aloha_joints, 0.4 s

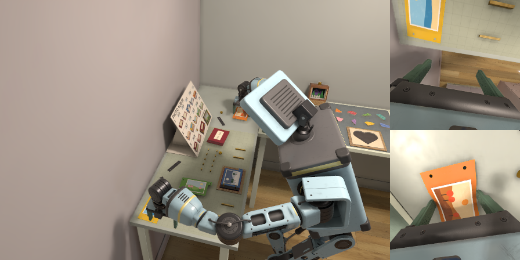R joints 80 90 -76 59 -77 69 -112, 318 -768 12, 0 -1 -100, 98 -20 0, 96. L joints 105 22 -69 55 -109 96 -72, 660 224 92, 1 -1 -100, -98 20 -1, 108. Torso joints 401. Base. Camera 418 1006 1222, 10 -78 -61, -99 -13 0
[1.827, 0.390, -1.201, 0.965, -1.898, 1.673, -1.258, 0.98, 1.388, 1.573, -1.335, 1.037, -1.352, 1.211, -1.946, 0.88, 0.401, 0.000, 0.000, 0.000]

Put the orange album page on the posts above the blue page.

[1.827, 0.390, -1.201, 0.966, -1.898, 1.673, -1.258, 0.98, 1.395, 1.586, -1.321, 1.054, -1.365, 1.228, -1.937, 0.87, 0.401, 0.000, 0.000, 0.000]
